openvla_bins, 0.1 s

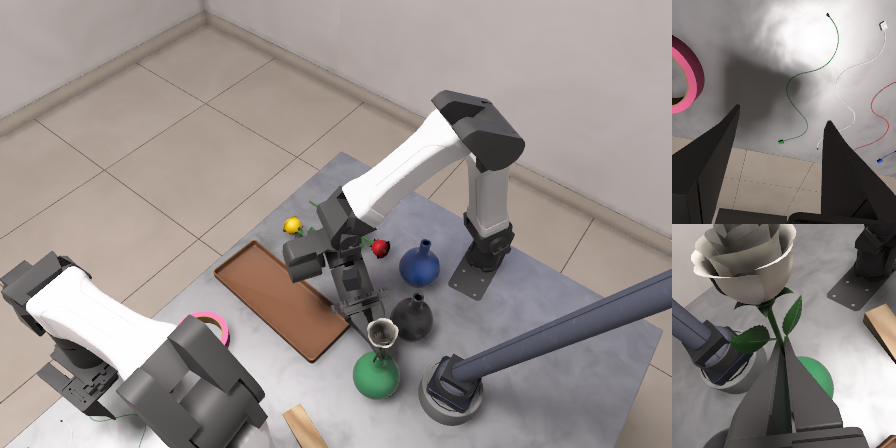R 67 193 782, 32 94 -15, -94 30 -14, 3. L -302 249 768, -3 64 76, -55 63 -55, 75. Camera 864, 3 -62 -78

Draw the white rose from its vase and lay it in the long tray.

129 124 123 122 125 129 0 128 128 128 128 128 128 255
